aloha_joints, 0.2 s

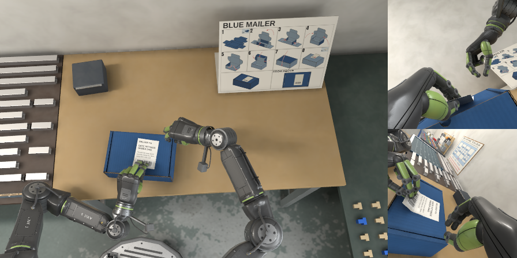R joints 87 39 -84 75 131 -55 -57, 567 -86 137, 7 34 -94, 18 92 35, 8, tips 15 35 124, 24 58 125, 6 59 125, -10 41 66, -22 39 60. L joints 56 22 -97 123 -48 -98 95, 461 -1 104, 89 -13 -44, -46 -8 -89, 0, tips 15 -40 123, 24 -50 125, 6 -53 124, -10 -43 56, -22 -41 51. Torso joints 298. Base. Camera 194 -231 1290, 34 7 -94, 19 -98 0
[0.971, 0.390, -1.696, 2.143, -0.842, -1.719, 1.660, 0.00, 0.015, -0.040, 0.123, 0.024, -0.050, 0.125, 0.006, -0.053, 0.124, -0.010, -0.043, 0.056, -0.022, -0.041, 0.051, 1.524, 0.685, -1.458, 1.311, 2.292, -0.959, -0.990, 0.09, 0.015, 0.035, 0.124, 0.024, 0.058, 0.125, 0.006, 0.059, 0.125, -0.010, 0.041, 0.066, -0.022, 0.039, 0.060, 0.298, 0.000, 0.000, 0.000]

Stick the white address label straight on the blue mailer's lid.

[0.948, 0.350, -1.679, 2.111, -0.865, -1.768, 1.665, 0.00, 0.016, -0.050, 0.120, 0.021, -0.044, 0.123, 0.006, -0.048, 0.122, -0.010, -0.043, 0.055, -0.021, -0.041, 0.051, 1.524, 0.685, -1.458, 1.311, 2.292, -0.959, -0.990, 0.09, 0.015, 0.035, 0.124, 0.024, 0.058, 0.125, 0.006, 0.059, 0.125, -0.010, 0.041, 0.066, -0.021, 0.039, 0.060, 0.298, 0.000, 0.000, 0.000]
